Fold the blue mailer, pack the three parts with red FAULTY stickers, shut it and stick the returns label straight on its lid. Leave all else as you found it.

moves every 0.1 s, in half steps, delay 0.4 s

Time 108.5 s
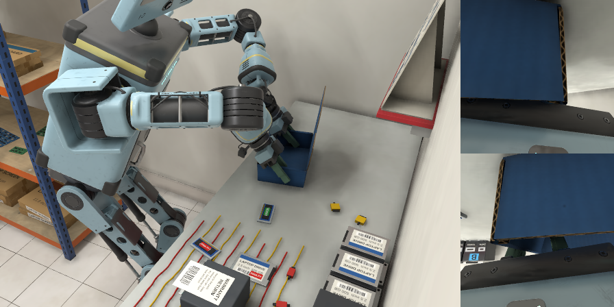C534 R541693499561576475524512596034e504606449 L557693549566575489529489595020e511612620

hold
R501500494497500501497
hold
R503502495497500501490
R504502497497500501490
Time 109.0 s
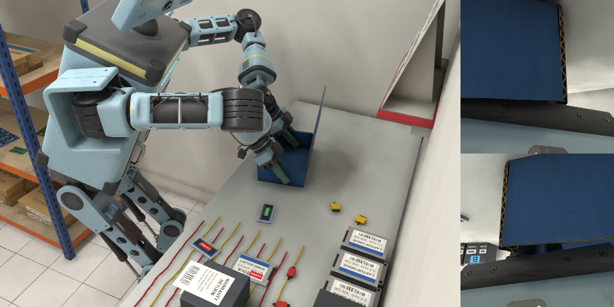C534 R541693497560576476524511596022e504606448 L557694549565575489529489595020e511612620

R504502500497498501493
R504502500497500501493
R503504499495502502494
R503504499493502501494
R505508498492502503494
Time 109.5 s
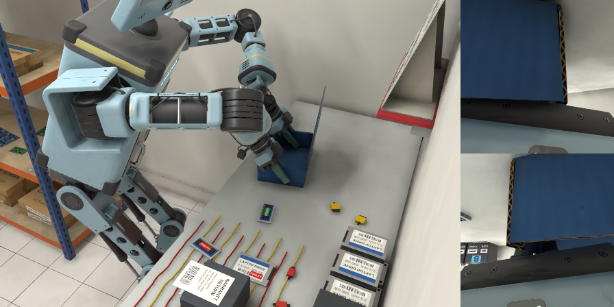C534 R541693497560576476524511596013e504606447 L557693549566575489529488595020e511612620

R506512496492502503500
R506514496
R506512496
hold
hold
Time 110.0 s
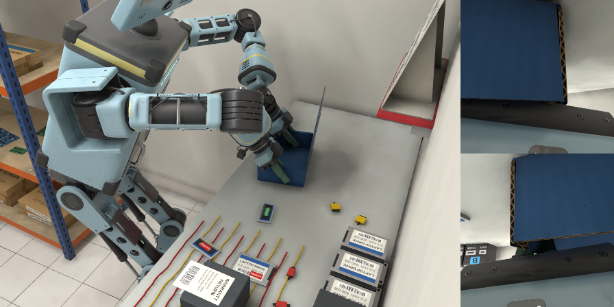C534 R541693497561576479523508597011e504606445 L557693549566575489529489595020e511612620

R509514495487502498508
R511516496486502493500
R511520496490502493508
R510528498
R510532498495502497508
R510534498
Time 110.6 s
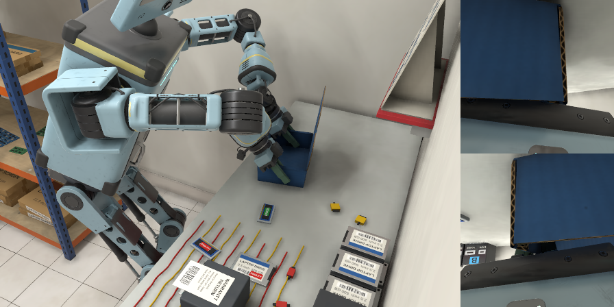C534 R541693497563575477523510597013e504606446 L557693549566575489529489595020e511612620

R510536498
R510538498495502497510
R510538498495502497506e502522523
R511538496e503522526
R511538496
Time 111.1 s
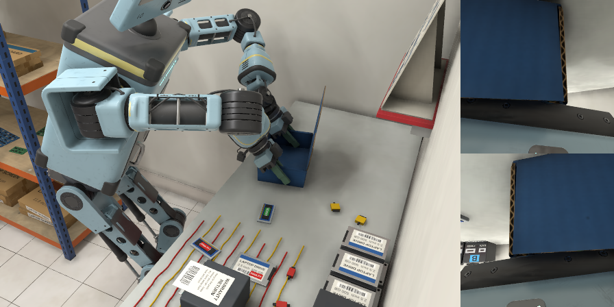C534 R541694497563574477523511597014e504607447 L557693549566575489529488595020e511612620

hold
R509504500500500500500 L508506502500500500500
R509504500
hold
hold
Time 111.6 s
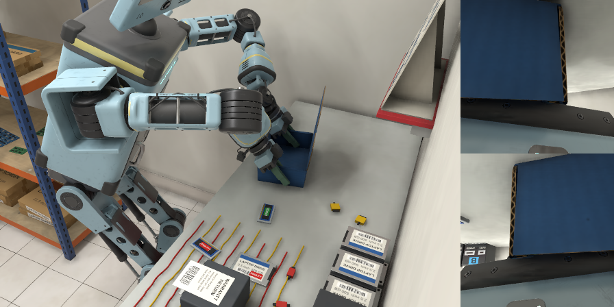C534 R541694497561576478522511597020e504607447 L557693549566575489529488595020e511612620

R500506500 L500506500
R499504502500502496516 L498506499498498499500
R496486503511504496500 L492498498488494505500
R491462505520504496500e493476468 L487488500480490513494
R488428507515504496500e491452473 L488488501485492508500
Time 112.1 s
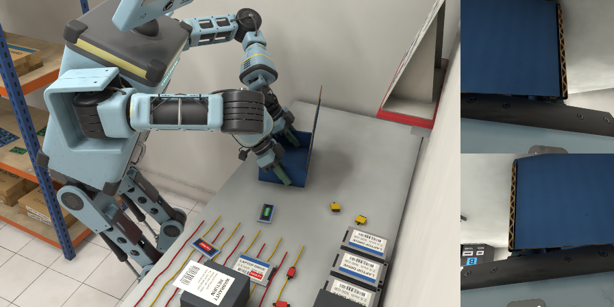C534 R542694497560577478522511597020e504606446 L558693549565575489529489595020e511612620

R478408505e488440479 L497496496
R467410486e483438467 L511502478500512500495
R459428462e477444451 L524502460500524500500
R458460431503502504500e469462431 L528502451500530500497
R460492409503504508540e464480411 L525504454502528501500
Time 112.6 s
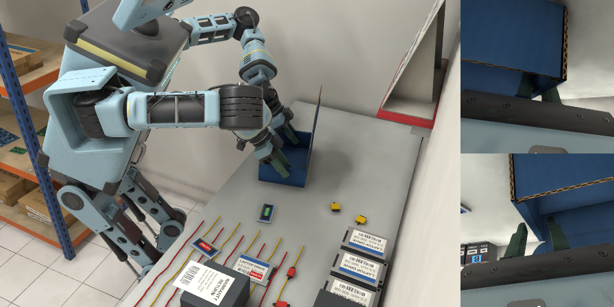C534 R539680498561578484525500597036e502597440 L556691549561578485525500597014e509611624

R463510399506506514540e454494402 L518502469500518500500
R464518400508508520540e446504396 L508502484
R466520401509508522540e437506400 L503502495
R467522399508508524527 L501502498500500500527
R467522399508508524500e422532404
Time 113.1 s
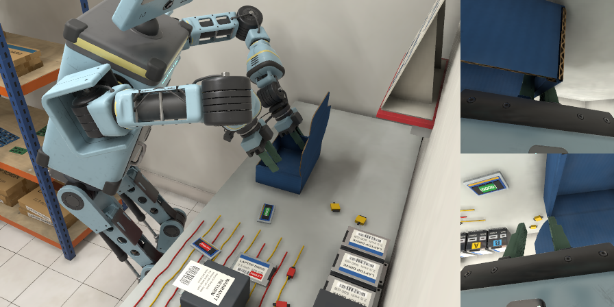C534 R528671478556581485527500596052e493588419 L562691538556578472545500589009e512609617

R468520397507510521500e413540409 L500496500
R466524397507510521500e408546415 L495476502
R466524397509510522500 L491454505
R467520399509510522500e407536441 L488438505e489454513
R465520398507508521500e411538454 L488440507
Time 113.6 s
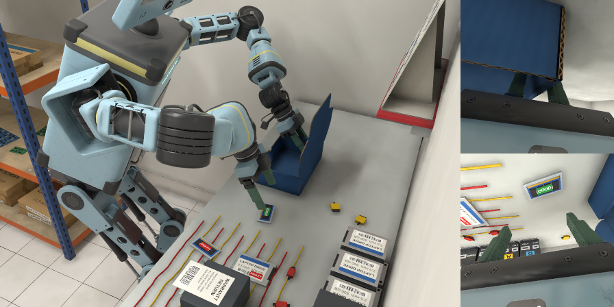C534 R520676451536592488535499594094e473593392 L563691537556578471546500589036e512608617

R466522397504506520500 L488444510
R469520405504506515500 L486450515
R479512443503504508500 L482454523502502501500
R492504480 L477458529505508504500e474482539
Re504498502 L475468537509518509500e465484545
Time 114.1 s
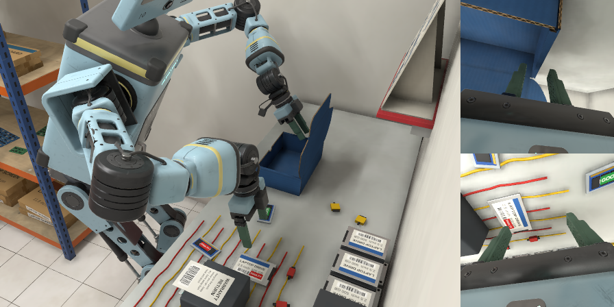C534 R511681423516598493542500591094e448603377 L559676539556578471546500589036e509598621

L477476542512526512500e464490547
Re500498500 L474482545513532515500e460494545
L474484545513534515500e464490538
L468492547514534516500e469498532
L473482547515532514500e471494528
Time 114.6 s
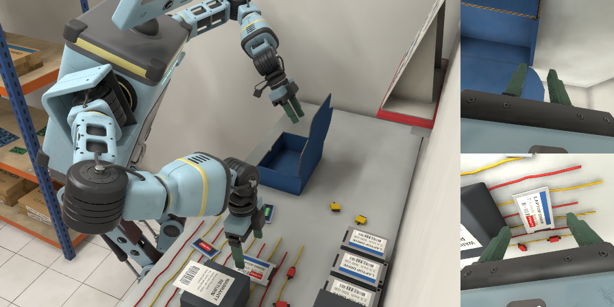C534 R508683416513599494544500590094e442604375 L553666548548582470556498583036e501593632

L472490549514532516500e472494524
L474492545513532515500e479508521
L482490527509520509500
hold
hold
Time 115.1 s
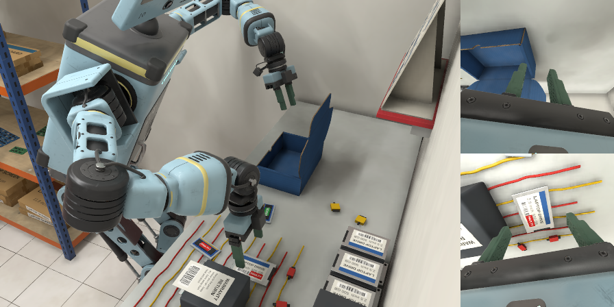C534 R508683416513599494544500590094e442605375 L546662561526592469579498561036e492591641

hold
hold
hold
hold
R498500499
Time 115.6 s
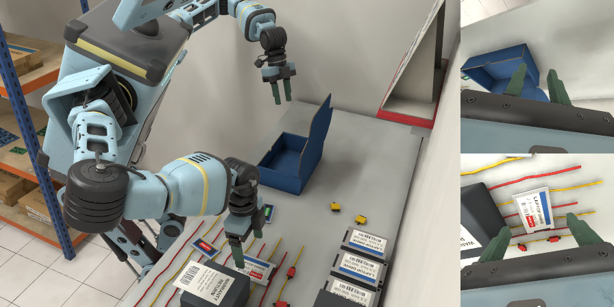C534 R509683416513599494544500590094e442605375 L543660564520594471584499554036e490592642

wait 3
R504524495501498503500
R509550491e516520503
R509560491501498503500e518530504
R506556492e516522503
R504542495e515514505
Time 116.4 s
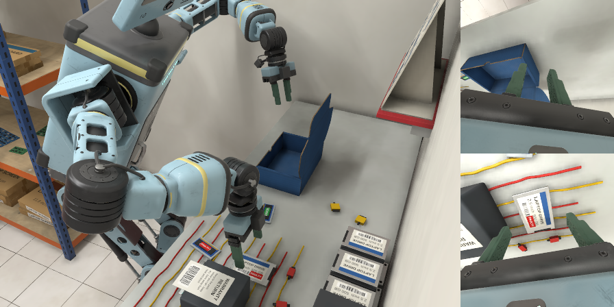C534 R508683416513599494544500590094e443605375 L543660564520594471584499554036e490592642

R504528497
R503512499
R500506500
R500506500500500500494
hold
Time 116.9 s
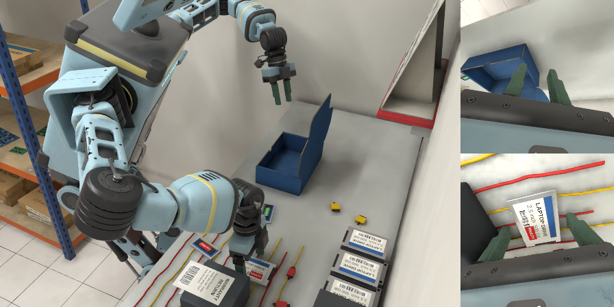C534 R510697414511599495543500590094e447610376 L543660564520594471584499554036e490592642

hold
R498506499500500500494
hold
R498506499500500500494
hold
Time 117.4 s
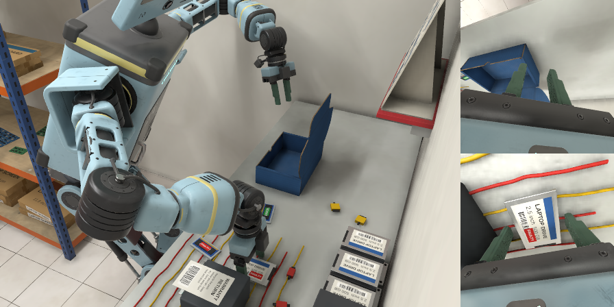C534 R511697414511599495543500590088e447610376 L543661564520594471584499554036e490592642

R499506497500500500494
hold
R498506499500500500494
hold
R500506500502500501494
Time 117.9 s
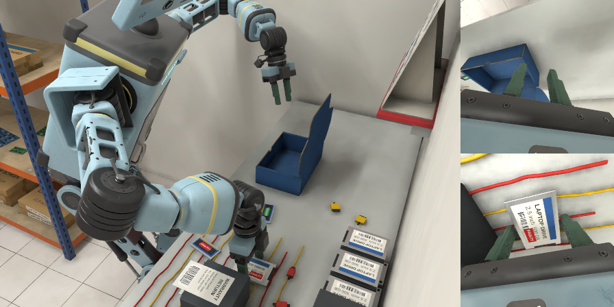C534 R511697414511599494543500590073e447610376 L543661564520594471584499554036e490592642

hold
R500506500500500500500
R500494500
R500472500
R500450500 L500500500
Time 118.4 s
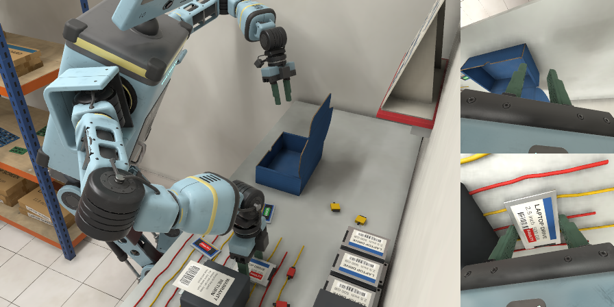C534 R511697414511599495543500590069e447610376 L543661564520594471584499554036e490592642

R497442501
R497454501
R500478500
hold
hold
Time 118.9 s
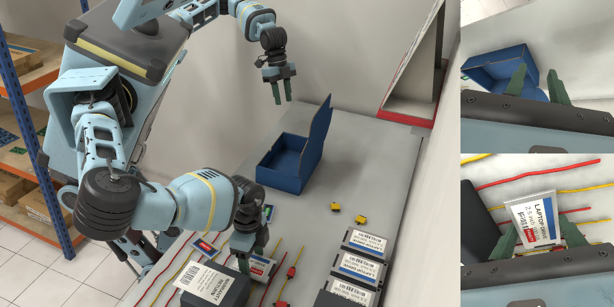C534 R510690414511599495543500590069e444608375 L543661564520594471584499554036e490592642

hold
R507488546e531488509
R514474589e562478519
R516468608e577480529
R517470606e582480538
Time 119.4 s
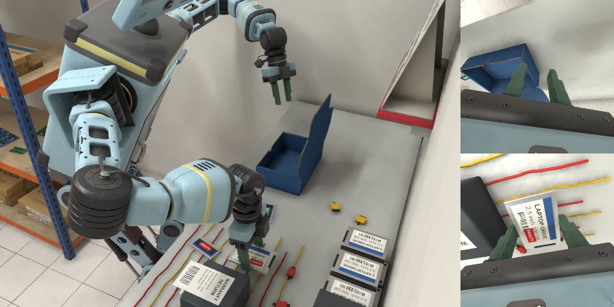C534 R510686414511599495543500590069e443608375 L543661564520594471584499554036e490592642

R515472605502502501500e584478546
R515472605e582476551
R515470605
R516472604
R521476604
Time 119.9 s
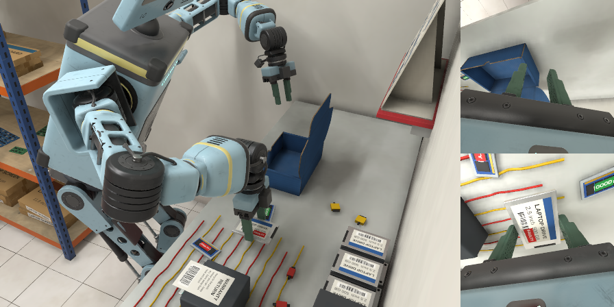C534 R513679438511599494543501590069e463602384 L543661564520594471584499554036e490592642

R528478603e573484578
R537484601e570488585
R547490599e563496589
R553496597501502498500e556504590
R556502594e550506594
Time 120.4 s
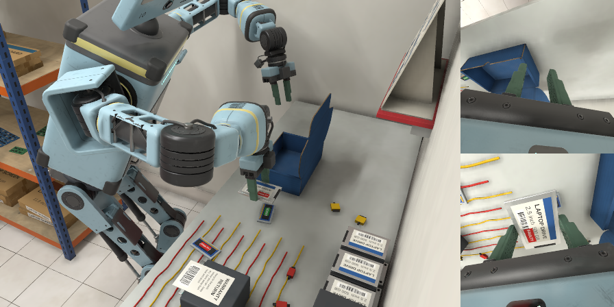C534 R518672466510599494544501590069e484597402 L543661564520594471584499554036e490592642

R557506593e543510594
R557502593e536512595
R557500593e529514599
R557504593e523520603
R557508593e516520608
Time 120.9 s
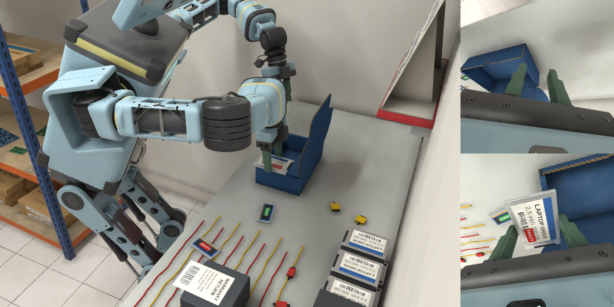C534 R530671493511599494545501590069e499598428 L543661564520594471584499554036e490592642

R555518587
R546546565
R532576540
R517600515
R507602499
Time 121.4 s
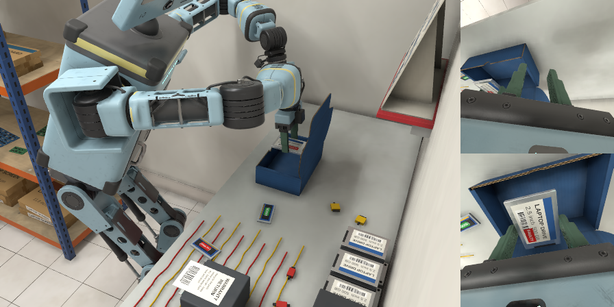C534 R545672519510599494545501590069e504604457 L543661564520594471584499554036e490592642

R503576495e497540512
R502540496
R501514498
R501506498500502500510
R501506498500502500508
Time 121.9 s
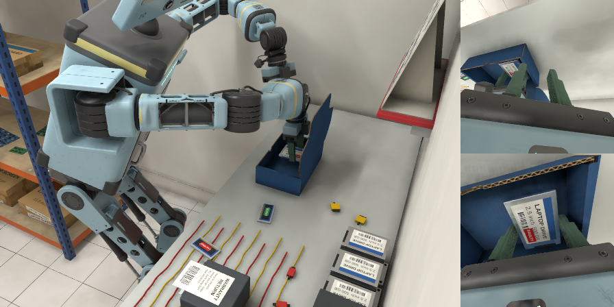C534 R551694527511599495545500590069e503619468 L543661564520594471584499554036e490592642

hold
hold
R499506497
hold
hold
